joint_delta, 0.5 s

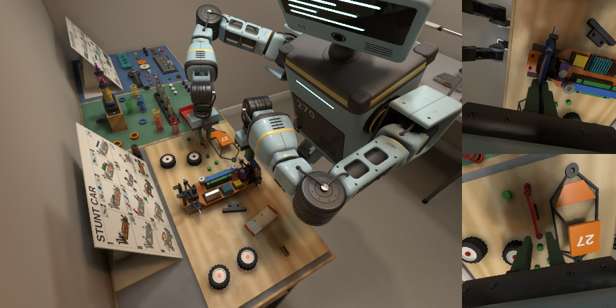R joints 135 45 -126 116 -86 65 156, 444 -226 73, 0 0 -100, -100 0 0, 25. L joints 107 11 -85 113 84 -96 11, 356 -21 117, 0 0 -100, 100 0 0, 4. Torso joints 424. Base. Camera 709 437 742, -35 -59 -73, -88 47 4

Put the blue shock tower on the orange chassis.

R452496503488459483512500 L488504481496484520494496 B500500500
